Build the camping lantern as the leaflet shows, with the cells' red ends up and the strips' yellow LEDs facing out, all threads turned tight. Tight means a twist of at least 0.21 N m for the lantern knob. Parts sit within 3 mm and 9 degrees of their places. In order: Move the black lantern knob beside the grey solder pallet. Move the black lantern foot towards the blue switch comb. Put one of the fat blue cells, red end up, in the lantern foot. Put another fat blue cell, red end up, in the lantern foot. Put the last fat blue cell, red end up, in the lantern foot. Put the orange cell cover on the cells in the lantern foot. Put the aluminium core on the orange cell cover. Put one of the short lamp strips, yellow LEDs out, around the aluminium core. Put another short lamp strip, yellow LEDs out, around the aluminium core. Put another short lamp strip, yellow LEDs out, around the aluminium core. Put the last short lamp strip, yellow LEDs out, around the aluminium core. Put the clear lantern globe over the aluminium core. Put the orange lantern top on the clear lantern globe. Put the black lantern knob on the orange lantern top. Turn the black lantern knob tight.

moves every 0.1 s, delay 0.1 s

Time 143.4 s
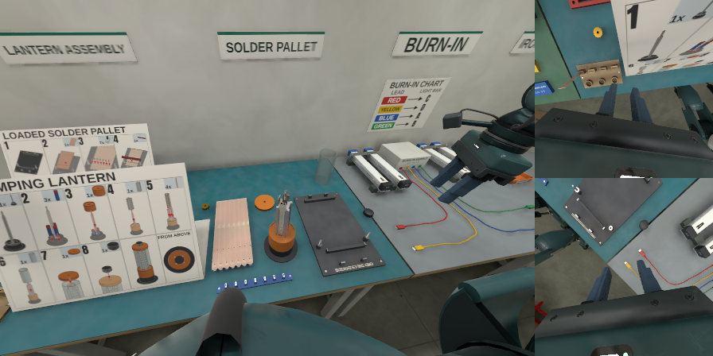C540 R601569322483598506535501594045e634542252 L355574288501600500598499479025e367535215

L437508488500480501500
Re501500500 L440507488500481501500e499489514
L452505491500485502500e501488515
Re501498499 L466502494500490502500
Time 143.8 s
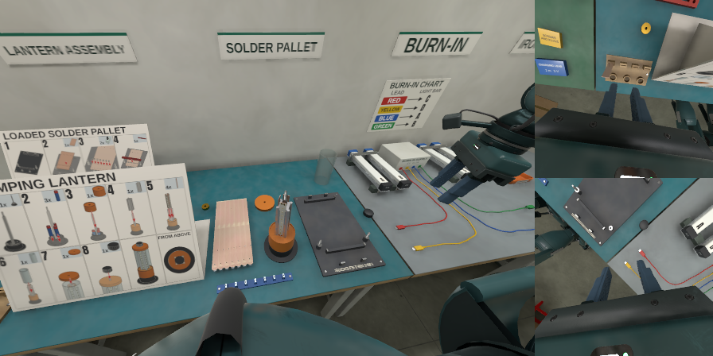C540 R601570322483598506535500594045e634543252 L327579282502600500599498511025e367534219

L482501497500495502500
L493500499
hold
hold
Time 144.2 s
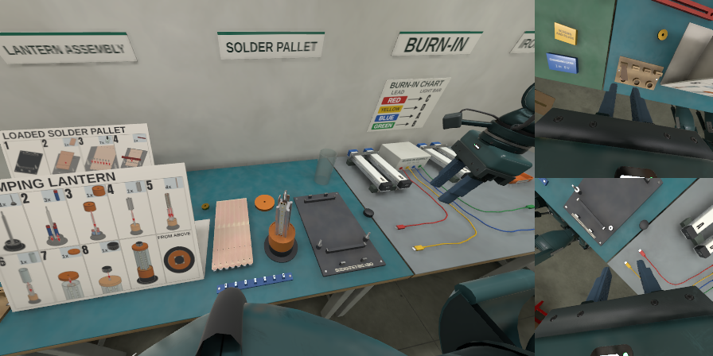C540 R601569322483598506535501594045e634541252 L320579281500600500599500517025e367531222

hold
hold
L500508500500500500503
L500517500
L500522499
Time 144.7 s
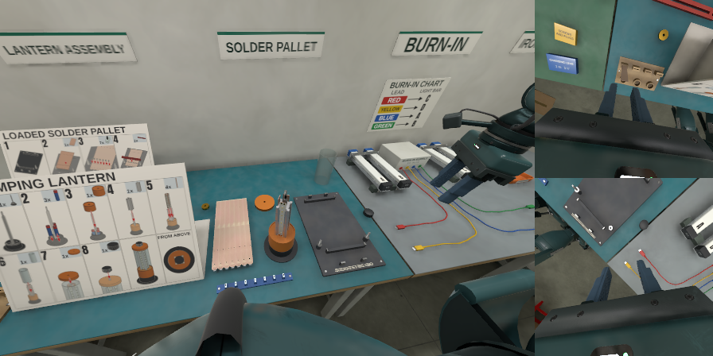C540 R601569322483598506535501594045e634541252 L320581281500600500599500517028e367531222

L500521499
L500517500
L500513500
hold
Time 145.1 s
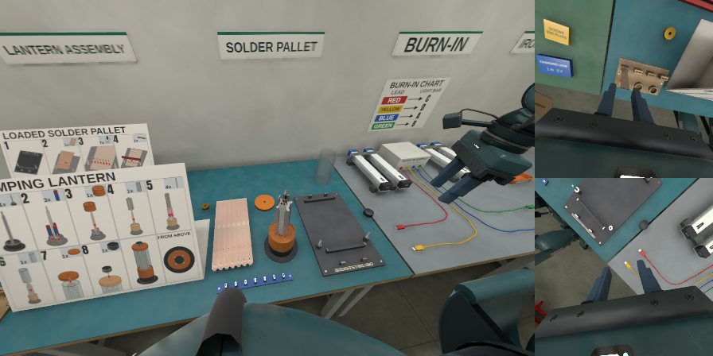C540 R601569322483598506535501594045e634541252 L320589281500600500599500517028e367533222

hold
L500500500
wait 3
L500500500500500500483
hold
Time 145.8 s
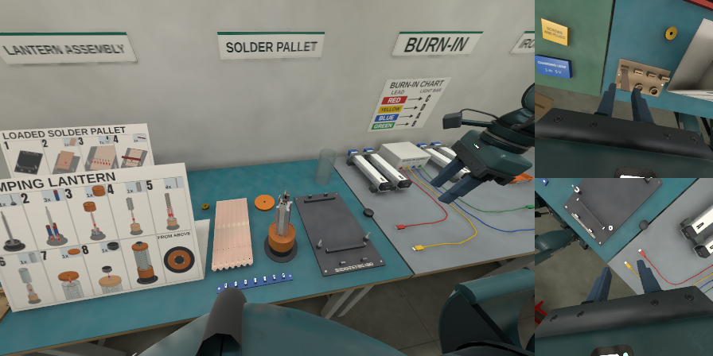C540 R601569322483598506535501594045e634541252 L320590281500600500599500517028e367533221

hold
hold
hold
hold
L500494500
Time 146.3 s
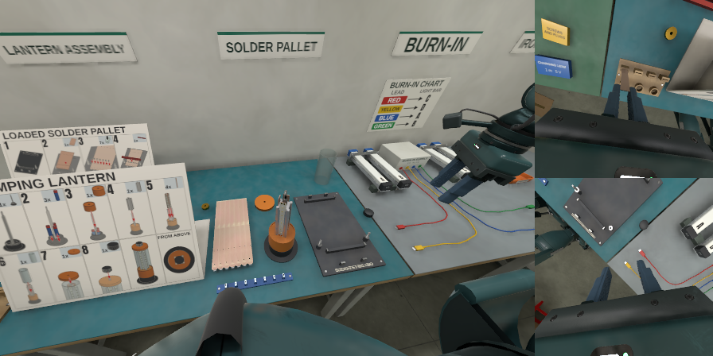C540 R601569322483598506535501594045e634541252 L320590281500600500599500517015e367533221

L500484500
L501474497
L502468492499499500500
L510472483499496499500
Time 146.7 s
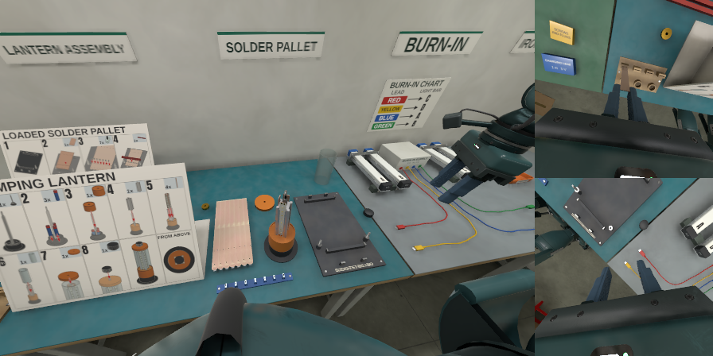C540 R601569322483598506535501594045e634541252 L320584281500600501599500517015e367532221

L524484472500493499500
L539492474500492500500
L552492491499492500500
L561490507499492499500
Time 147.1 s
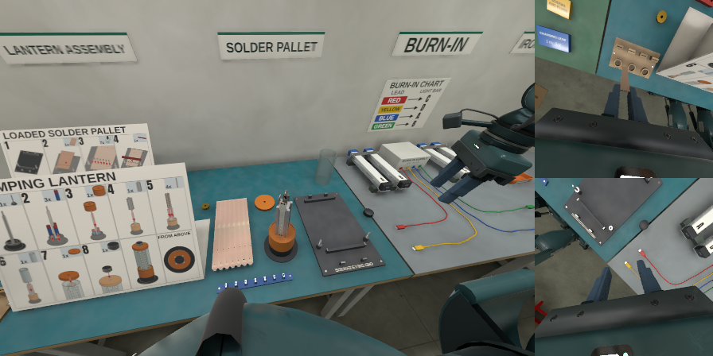C540 R601569322483598506535500594045e634542252 L332575271499600501596501527015e368541209

L564489512499491499500
L563489511500491499500
L563490511500492498500
L563490511500492498500
